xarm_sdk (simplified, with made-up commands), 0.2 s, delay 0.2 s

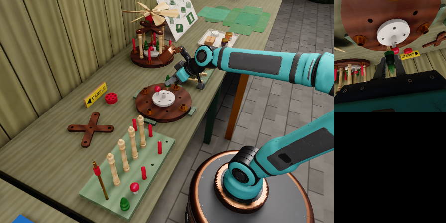R 492 45 116, 68 23 -70, -28 96 4, 22. Camera -76 694 742, 49 -54 -68, -75 -67 0
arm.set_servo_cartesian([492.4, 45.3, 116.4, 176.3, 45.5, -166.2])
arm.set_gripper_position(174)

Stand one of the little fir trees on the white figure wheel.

arm.set_servo_cartesian([497.9, 35.9, 94.7, 176.3, 45.5, -166.2])
arm.set_gripper_position(82)
